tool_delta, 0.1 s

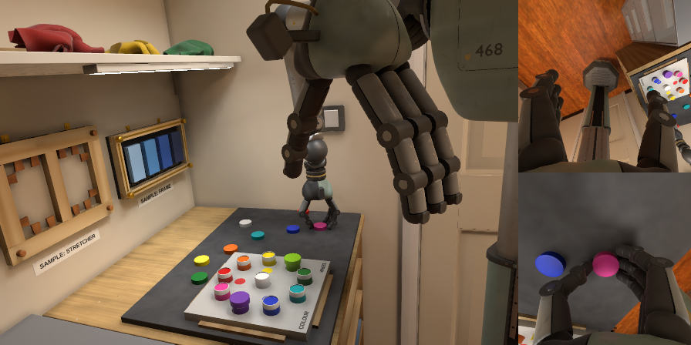R 144 465 1027, 1 100 -1, 99 -1 11, 37, tips 0 -26 144, 23 25 146, 0 28 146, -23 25 146. L 72 93 301, 0 100 0, -60 0 80, 126, tips 0 76 145, 23 -74 147, 0 -74 147, -23 -74 147. Base. Camera 1357, -3 27 96, 100 9 0

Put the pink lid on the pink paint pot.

R500499500500500500484t500510497i500495500m500493499r500496500 L500500500500500500500 B500500500
